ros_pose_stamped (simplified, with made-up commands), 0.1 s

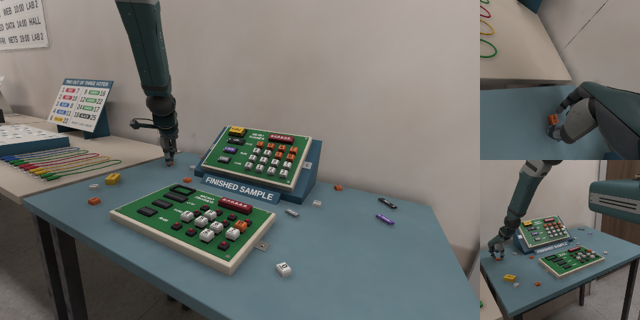R 616 375 17, 4 -3 -100, 80 60 1, 18, tips 15 24 124, 15 69 125, 6 44 74. Base. Camera 63 -249 272, 82 50 -29, 53 -85 5
pose: {position: {x: 0.6158, y: 0.3748, z: 0.0173}, orientation: {x: 0.450, y: 0.893, z: -0.005, w: 0.025}}
gripper: {position: 0.0180}
thumb: {thumb_x: 0.0151, thumb_y: 0.0235, thumb_z: 0.1242}
index: {index_x: 0.0151, index_y: 0.0694, index_z: 0.1253}
middle: {middle_x: 0.0062, middle_y: 0.0437, middle_z: 0.0737}
base: {forward: 0.0000, left: 0.0000, turn_left: 0.000}

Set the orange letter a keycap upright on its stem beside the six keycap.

pose: {position: {x: 0.6137, y: 0.3757, z: 0.0174}, orientation: {x: 0.258, y: 0.949, z: -0.042, w: 0.178}}
gripper: {position: 0.0184}
thumb: {thumb_x: 0.0148, thumb_y: 0.0229, thumb_z: 0.1242}
index: {index_x: 0.0146, index_y: 0.0695, index_z: 0.1253}
middle: {middle_x: 0.0061, middle_y: 0.0433, middle_z: 0.0731}
